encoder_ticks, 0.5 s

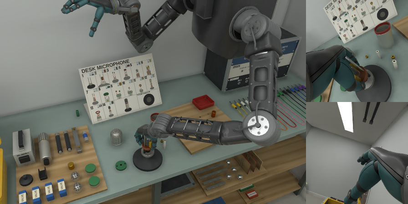R joints 36 15 -29 128 -6 -67 44, 583 -62 629, 76 30 -57, 61 -7 79, 96, tips 15 -12 123, 21 106 124, 4 106 125, -13 107 122. L joints 32 49 -73 103 66 -37 -29, 394 116 107, 0 0 -100, -29 96 0, 46, tips 15 -15 125, 21 -76 126, 4 -76 126, -12 -70 122. Torso joints 604. Base. Camera 734 885 1009, -33 -71 -62, -91 41 2
2453,2219,1716,3499,1979,1289,2551,96,15,-12,123,21,106,124,4,106,125,-13,107,122,2413,2607,1223,3219,2794,1623,1714,46,15,-15,125,21,-76,126,4,-76,126,-12,-70,122,604,0,0,2048

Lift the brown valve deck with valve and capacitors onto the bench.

2453,2219,1716,3499,1978,1289,2551,96,15,-12,123,21,106,124,4,106,125,-13,107,122,2430,2637,1240,3282,2792,1584,1753,31,16,-30,123,21,-67,124,4,-70,124,-12,-70,122,604,0,0,2048
